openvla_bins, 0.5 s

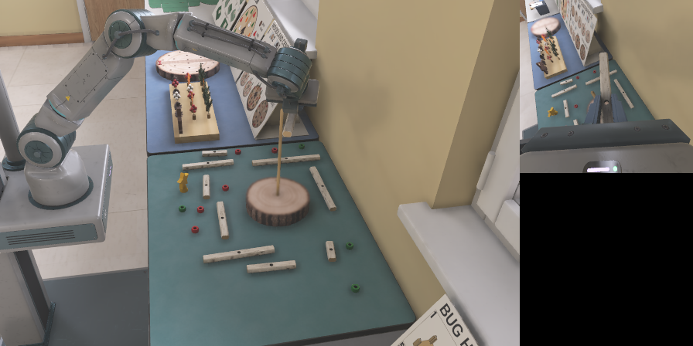R 82 -162 1166, 11 16 98, 98 13 -13, 18. Camera 910, 2 -81 -59

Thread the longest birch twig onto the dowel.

118 119 139 128 128 128 27
